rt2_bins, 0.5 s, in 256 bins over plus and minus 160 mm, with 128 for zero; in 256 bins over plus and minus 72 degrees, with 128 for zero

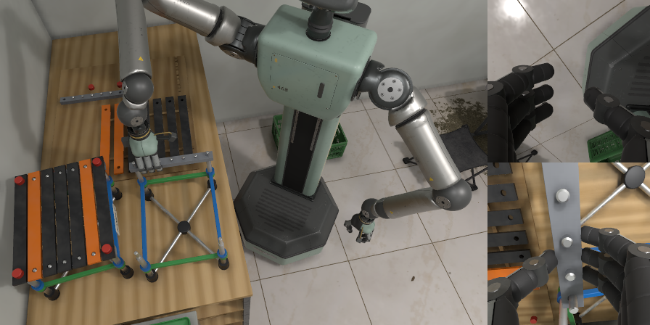R 476 -338 1053, 1 3 -100, 80 59 3, 19, tips 0 -19 143, 23 18 146, 0 18 146, -23 18 146. L 154 355 534, 0 0 -100, 0 -100 0, 30, tips 0 25 145, 23 -23 146, 0 -23 146, -23 -23 146. Base. Camera 920 204 2050, -48 -24 -84, -45 89 0

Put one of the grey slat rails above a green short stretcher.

0 128 128 127 128 128 128 216 128 102 142 128 144 135 128 145 135 128 145 135 128 128 128 128 128 128 194 128 128 128 128 128 128 128 128 128 128 128 128 128 128 128
